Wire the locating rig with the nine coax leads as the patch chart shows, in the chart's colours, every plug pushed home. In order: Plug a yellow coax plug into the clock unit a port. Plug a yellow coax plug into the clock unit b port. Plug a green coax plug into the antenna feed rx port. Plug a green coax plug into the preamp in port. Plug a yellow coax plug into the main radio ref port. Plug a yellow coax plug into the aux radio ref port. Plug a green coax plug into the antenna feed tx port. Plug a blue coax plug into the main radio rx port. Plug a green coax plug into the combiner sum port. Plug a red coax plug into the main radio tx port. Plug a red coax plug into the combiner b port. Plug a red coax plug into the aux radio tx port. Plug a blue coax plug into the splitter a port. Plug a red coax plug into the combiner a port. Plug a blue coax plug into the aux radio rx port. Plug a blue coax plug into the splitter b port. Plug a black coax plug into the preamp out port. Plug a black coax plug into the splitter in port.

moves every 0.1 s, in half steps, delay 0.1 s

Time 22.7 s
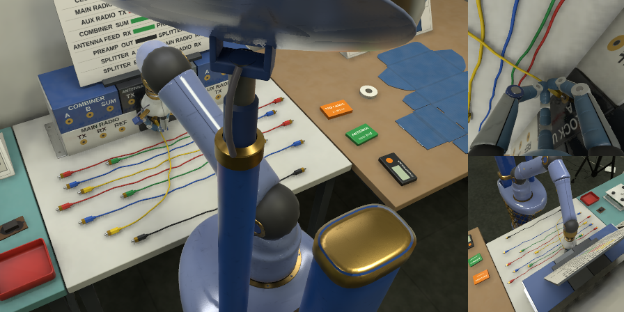C547 R449746510493599512451486586002t500496644i510504645m490504645e473640438

R497490503
R497490503503500503500
R498492505505500502500
R498492505
hold
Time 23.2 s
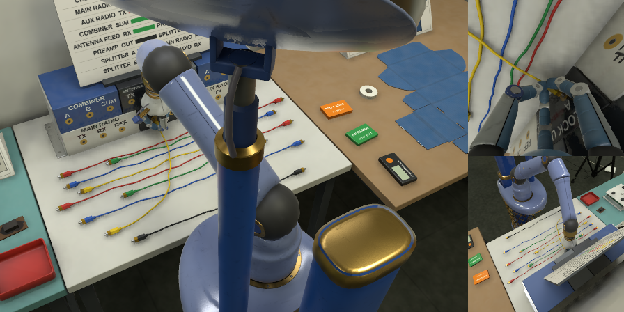C547 R449745511492599514451484586002t500495645i511503645m489503645e473639437

hold
hold
hold
R497494508503500503500
R495492510506500504500
R494490513508500505500t500508496i487497493m513496493
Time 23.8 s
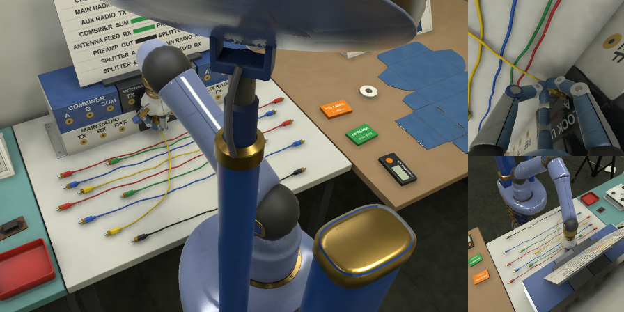C547 R449744511492599514451484586002t500495645i511502645m489502645e474639437

R492488514510500505500m513497493
R491488516510498505500i487498493
R493492516508498505500i490500495m510500495
R493492516508500505500i491500496
R493490516510500505500
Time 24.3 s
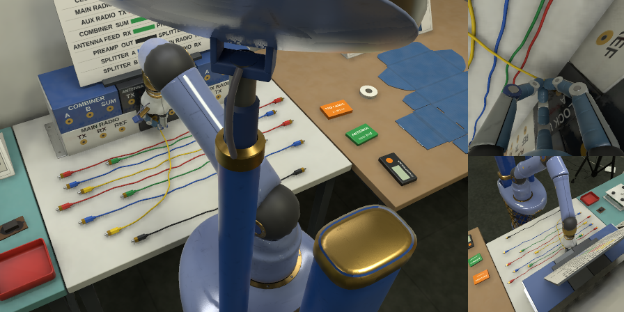C547 R448743512489597519451477584004t500487649i508499643m492499643e475637436

R494490513513500506500i494500498m506500498
R494488511514500508500
R494486511514500509500
R494486511514500509500
R494486513514500508500
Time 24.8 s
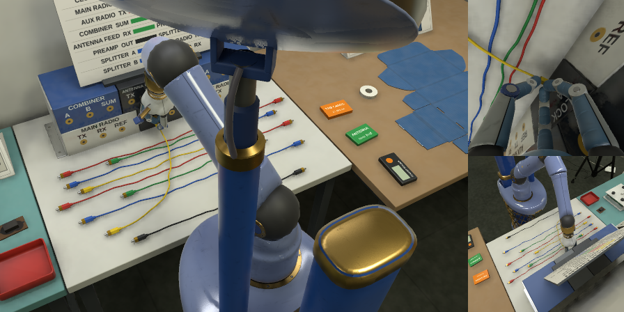C547 R448741513483594528453467582005t500481651i506500643m494500643e478632434

R494486513516500507500
R493488516516500507500
R492490518514500508500
R490492519511500506500i495500497
R490496519510500505500t500518492i498501499m502502499
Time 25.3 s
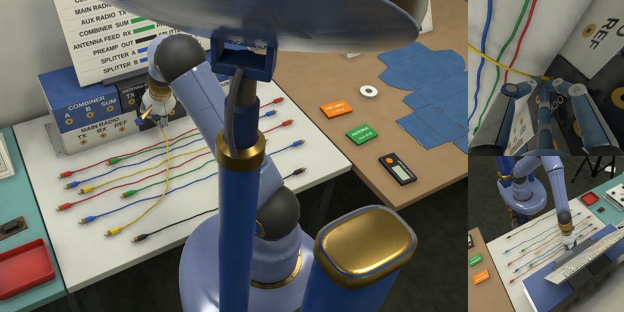C547 R447738513479591536454459579004t500482650i506500643m494500643e481629433

R489498521508500505500t500516493i501503500m500503500
R489498521508500505500
R489500521
Ri499500500
Rm501500500
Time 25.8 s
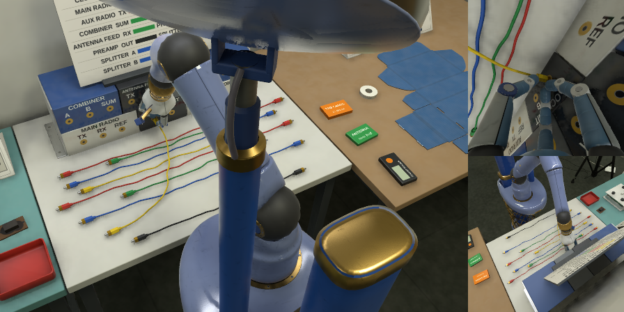C547 R447737514478590538455456578010t500477651i507503643m493503643e482629433

Ri498500500m502500500
hold
hold
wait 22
R497494508
R503486497505502502500t500517493i501501500m499502500
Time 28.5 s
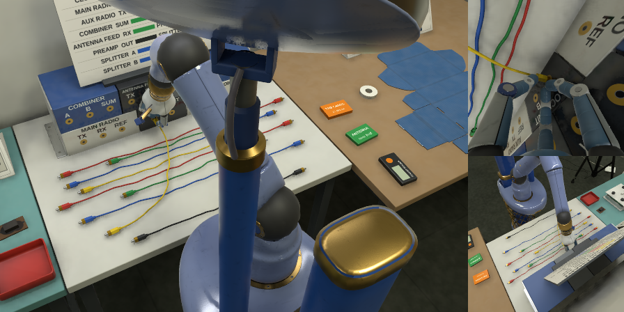C547 R447737514478590538455456578010t500477651i507503644m493503644e482629433

R512476487503506501500t500508495i507505502m493505502
R519470478500514500500t500496498i510507503m490507503
R528474474497524497500t500490501m491505502
R536478475494530496500i505503501
R542486481492534497500
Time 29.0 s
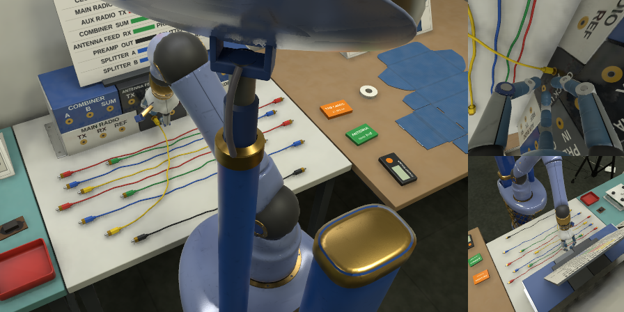C547 R452731510483590540465457583022t500481647i516510646m484509646e482624426

R548490486490538497500t500499500
R550494489489538498500
R548494492490536497500
R549496494490536497500
R550498496489538498500
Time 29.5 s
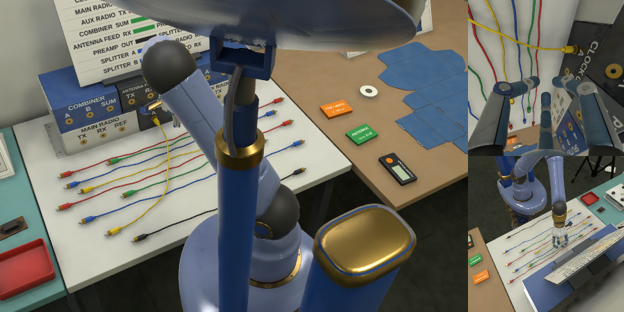C547 R466729506497594535495465594025t500480647i517510646m483510646e477624419

R551500498489538500500
R551502499489536500500e486516508
R553502499489536500500
R551504499490536502500
R552506501491536504500
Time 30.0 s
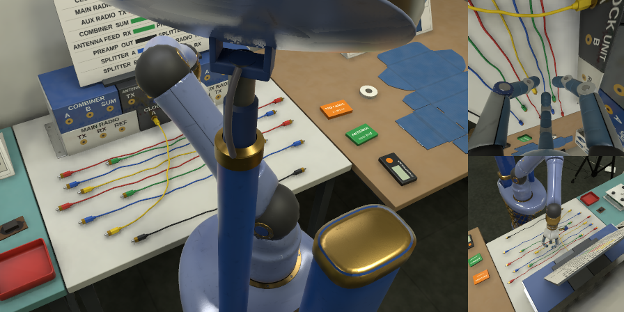C547 R480730505507597524527475593025t500480647i517510646m483510646e474627420

R552506501491536504500
R552506501491536504500
R550506502491536505500
R550510502491536505500
R553512503491536505500
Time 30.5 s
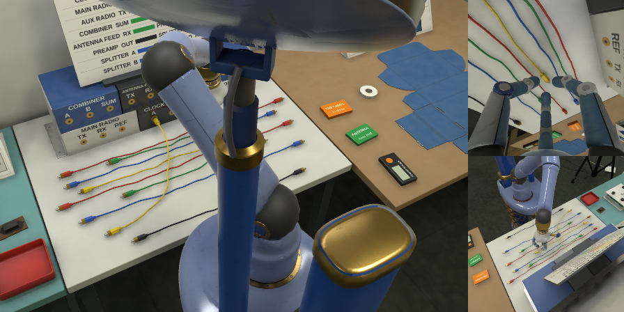C547 R494732506509599513558484580025t500480647i517510646m483510646e475630427

R551512504492536507500
R548514503492536507500
R542518503494532507500e509520535
R536520503496528506500e508518531
R524518501498522505500e507514523
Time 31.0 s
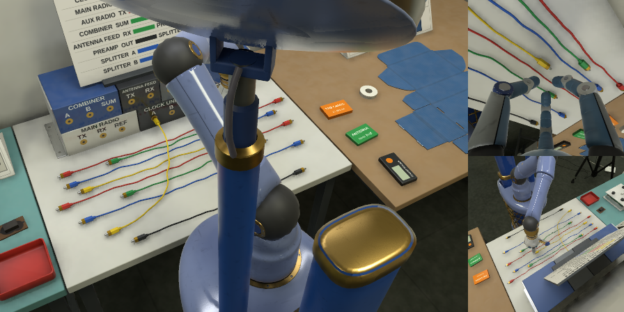C547 R506736506505600503581494558025t500480647i517510646m483510646e479634437

R513512499498512505500
R504506500499506503500
R501500502500502500500
hold
hold
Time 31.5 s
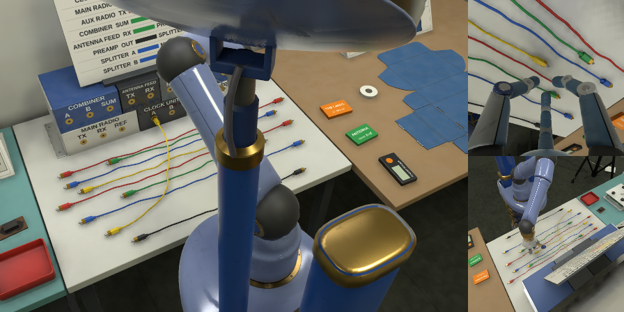C547 R509738507503600501586497550025t500480647i517510646m483510646e480636441

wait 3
R485514499
R470526499
R463530499500502500500
R466530500
R474530499
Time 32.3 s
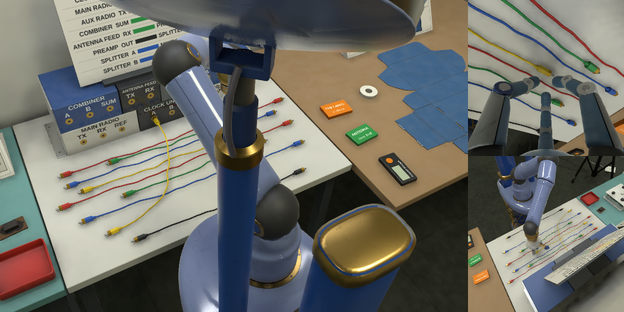C547 R503743506503600501587497550025t500480647i517510646m483510646e477639441

R485526499
R495520498
R497516499
R500510500
R501506502
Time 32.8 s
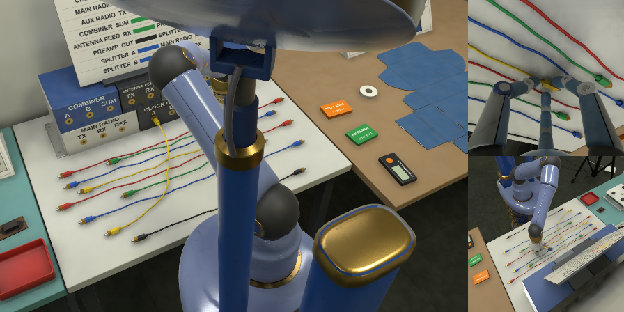C547 R499749506503600501587497550025t500480647i517510646m483510646e475642442

hold
hold
hold
Rt500505500i496497500m504498500
hold
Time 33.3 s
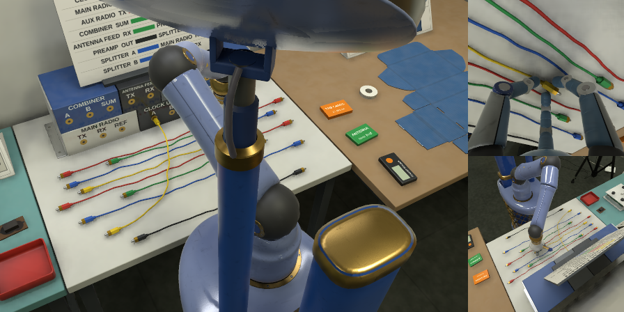C547 R499750506503600501587497550024t500480646i517510646m483510646e475642442

Rt500505500i496498500m504498500
R503504501t500499500i496498500m504498500
Ri496498500m504498500
R503504501i500500499m502499500
Rt500507497i494497496m506497496
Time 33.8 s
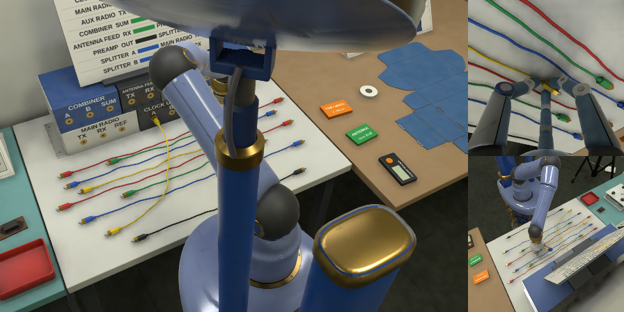C547 R499750506502600501587497550017t500480647i513507647m487507647e475642442

Rt500509497i492496496m507496496
hold
hold
hold
R503504501
hold
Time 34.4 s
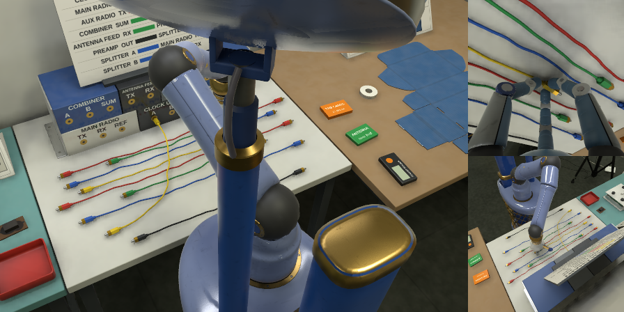C547 R499750506502600501587497550012t500483646i511506646m489505646e475642442

R503504501501502497500
R503504501502502495500
R502502499504500494500
R502502499505500492500
R503502501505500490500
R500500500506500489500
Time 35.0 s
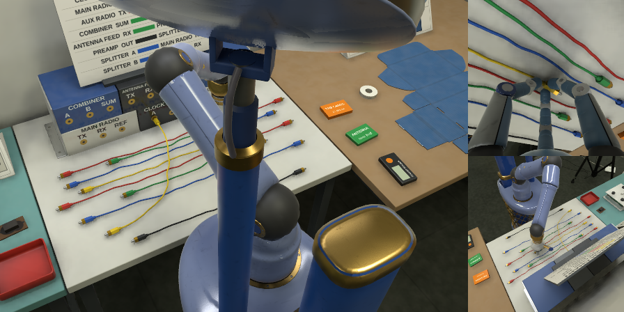C547 R499750506506600504587493549011t500484646i511506646m489505645e473642440

R500500500506500489500
R500500500506500489500t500505498i494497497m506498497
R498498501505500490500t500504498i493497496m507497496
R498498501503500492500t500505499i492496496m509497496
R500498500504500494500t500504499i491496495m510496495
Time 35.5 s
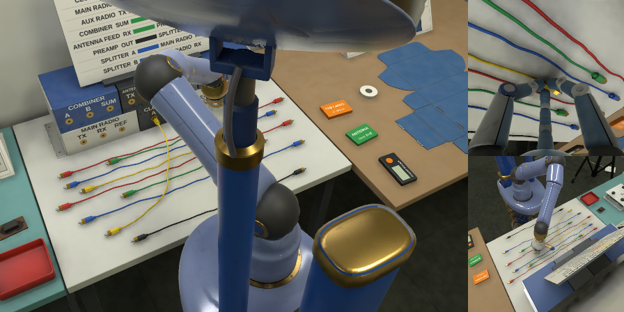C547 R499749506515598509586482548007t500489644i511505645m489504645e468644436

R499498498i490496495
R499496498
R500492500499500498500
R500484500
R497476499500494500500t500504498
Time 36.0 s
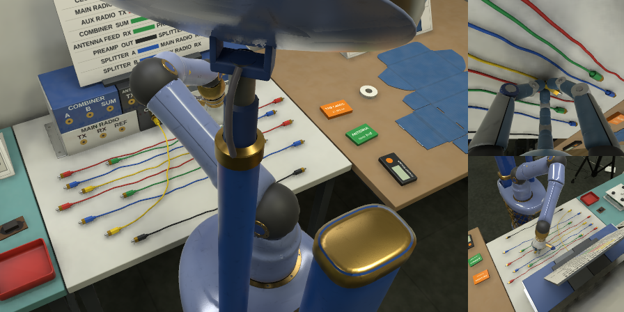C547 R499748506518598510585479548006t500490645i511504645m490504645e467644434

R495468498500486500500
R490464495498476501500e509472479
R484464491498468501500e512468476
R477474490498464501500i489496494m511496494e512468476
R470486488498462501500t500506497i488495493m512495493e512474480
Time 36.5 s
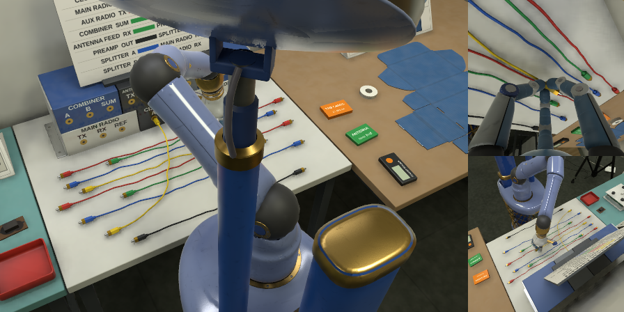C547 R496739505515598513574480564006t500490645i510504645m489504645e470636428

R463496487498462501500t500507496i486494492m514494492e511478483
R461500487498462501500i486493491m515494491e509482486
R460500490497462503500e509486490
R459500494497462503500e508488493
R460500496498462501500t500506497i487495493m513495493e509488496
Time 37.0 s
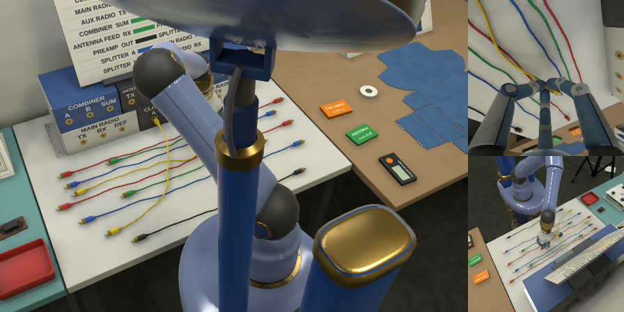C547 R486738502509598516546482587005t500490644i510504645m490503645e472631425

R459500499498462501500t500503498i490497495m509497495e510490498
R458500503498462501500
R459500505498464501500
R461500509498462501500
R463500514499462503500
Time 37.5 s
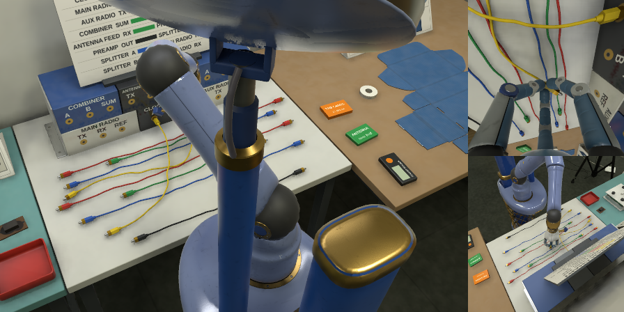C547 R475738502504599517517483597006t500490644i510504645m490503645e473630425

R464500518499462503500
R466500522498462501500
R469502525498462501500
R472508526498464501500
R477514524498464501500
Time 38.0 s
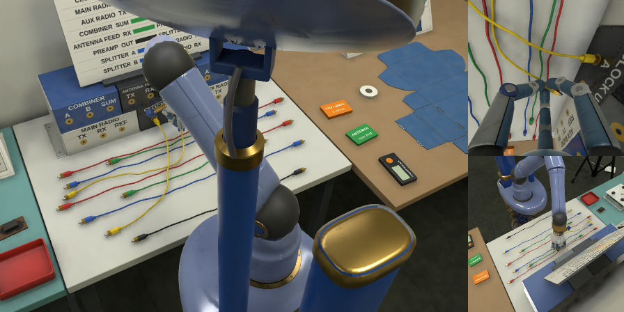C547 R465739507497599516481484597006t500490644i510504645m490503645e476632431

R483522522498466501500
R488524520498470501500t500504498m510497495
R491522514498474501500
R493514509500482500500
hold
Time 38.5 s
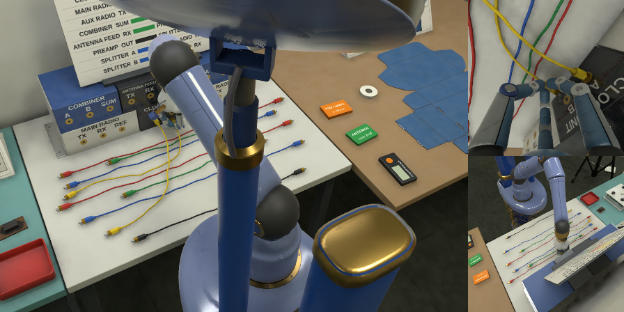C547 R461744513493599512452486587006t500490644i510504645m490503645e477637439

hold
R500500500501500502500
hold
hold
hold
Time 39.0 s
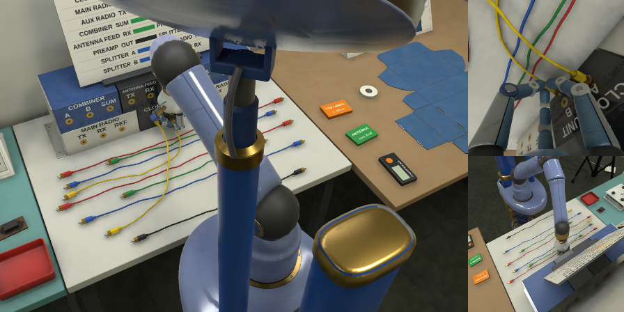C547 R460745513493599513450485586006t500490644i510504645m490503645e478637440

R506500510
R511502522500498500500
R511504524
R505502518500498500500e495512508
R500500511e493510503
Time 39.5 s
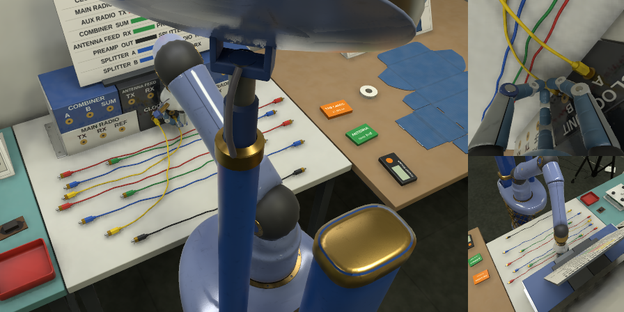C547 R462745517492599512450486585006t500490644i510504645m490503645e478639442

R497500508e496506501
R497498508502500499500e499504503
R498496505
R497494503503500501500t500502499i490497495
R497492503t500502499i489496494m511497494
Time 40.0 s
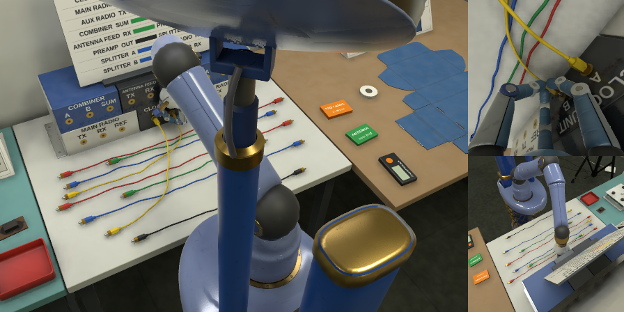C547 R461745519493599513449485585005t500491644i511503645m490503645e477641443

R497492503503500503500t500504498i487496493m512496493
R498492505t500506497i486495492m514496492
R500492504503500501500i485495492m515496492
Ri485496491
hold
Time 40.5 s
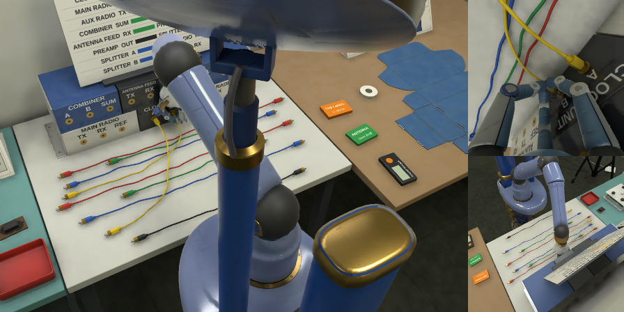C547 R461744519492599514449483585004t500493642i511501646m489502645e478640442

hold
Rt500491506i490498495m510497495
Rt500489506
R498498501t500486506
Rt500487505m508499496
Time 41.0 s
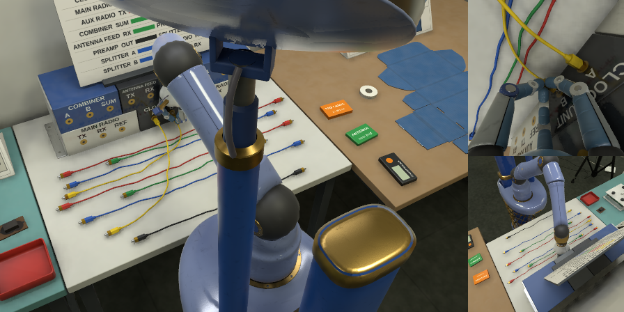C547 R461744520491598515449483584008t500485647i511501645m490500645e478640442

Rt500498501
Rt500505499
hold
hold
hold
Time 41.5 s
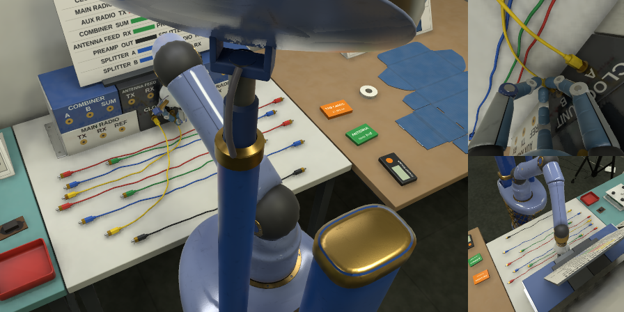C547 R461744520491598515449482584009t500484648i511501645m490500645e478639442

R499496503503500501500
R498494505508502503500
R497492508508502505500
R497492508508502505500t500503498
R498494505510502505500
R498492501511500506500t500502499
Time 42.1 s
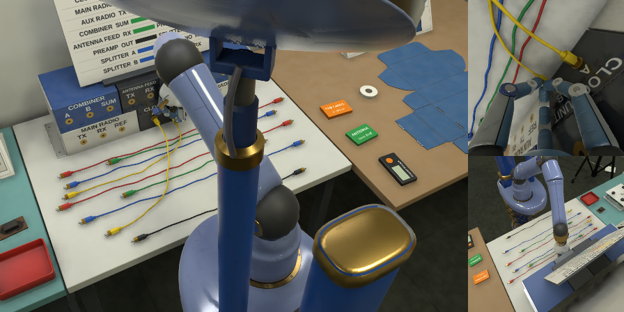C547 R460742521488597521451476584003t500485648i506500643m494500643e479637441

R500490500511500506500
R502492499511500506500
R500492500514500508500
R501490502514500508500
R499490503511500506500
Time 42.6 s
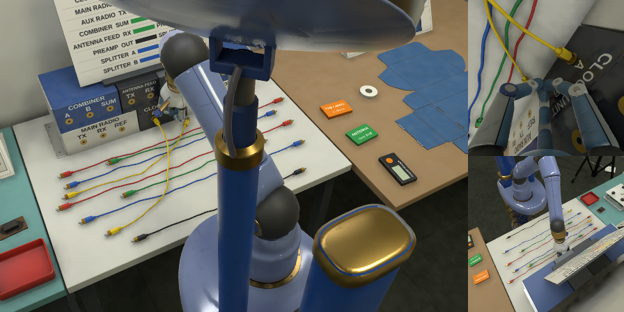C547 R459740522481593533454462580002t500486647i506500643m494500643e484631439

R497494503508500505500
R498496505508500505500
R498496507508500503500
R498498505
R495498504503500501500
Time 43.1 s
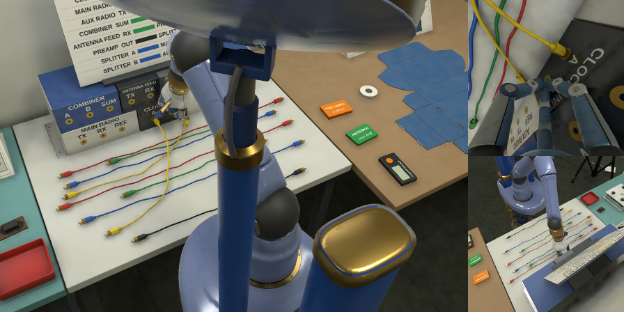C547 R459738523478589540456454577002t500486647i506500643m494500643e487629439

hold
hold
hold
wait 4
R505498492
R510496481
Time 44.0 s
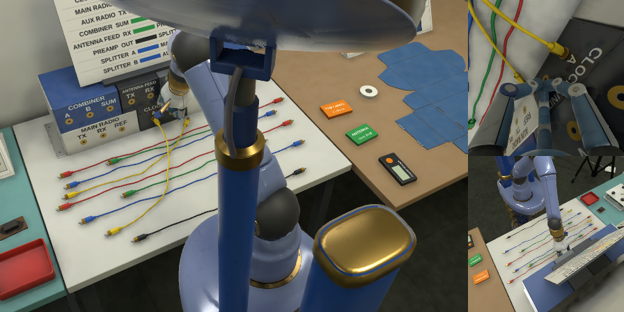C547 R459738523477588541456453577002t500486647i506499643m494499643e488629439

R515494477
R514494475
R512496476
R513496478
R511496483
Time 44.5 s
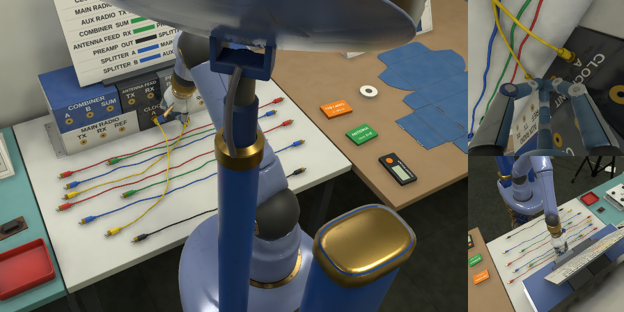C547 R462737518477588541456453576002t500486647i506500643m494499643e492625436

R506498489
hold
R502500499
hold
hold
R501510513501500502500t500503500i502505504m498505504
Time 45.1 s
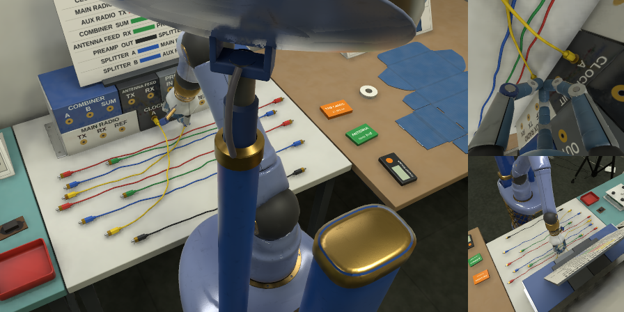C547 R463736515477588541456453577002t500486647i506500643m494499643e493623435

R502522527t500506500i500504504m500504504
R502528533503500501500i499502503m501502503
R502526532503500503500t500506500i496499501m504499501
R501524525503500503500t500502499i497499499m503499499
R502524521t500505497i494497496m507497496
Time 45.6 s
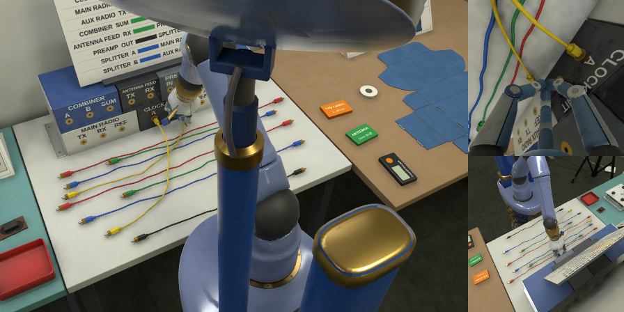C547 R464742522476587542457451576000t500492648i507504648m493504648e496629444

R500524511t500506497i493496496m507496496
R501524502
R502520499
R500514500
R503508497
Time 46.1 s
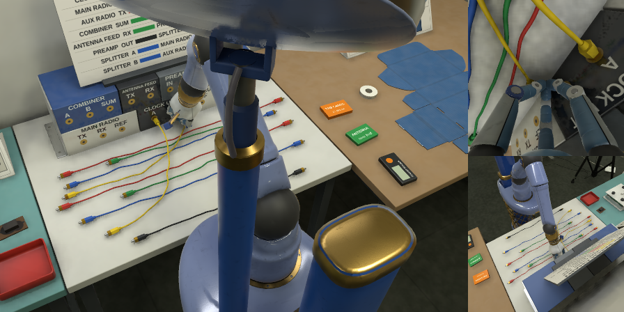C547 R464748524476587543457451576000t500493647i506504647m494504647e497632448

R508506493t500508496i488493493m512493493
R515506488500498500500t500512493i483489488m518489488
R518506485i482488487m518489487
R520500486t500506496i490494493m510494493
R519498484t500502498i495497497m505497497
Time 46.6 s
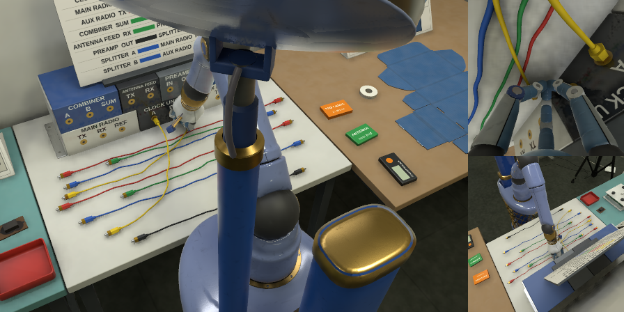C547 R467749522475587543456450575000t500494646i506504647m494504647e504631450

R516496487t500502498
R512490491i495497497m505497497
R505484496i495497497
R500478500
R498484501
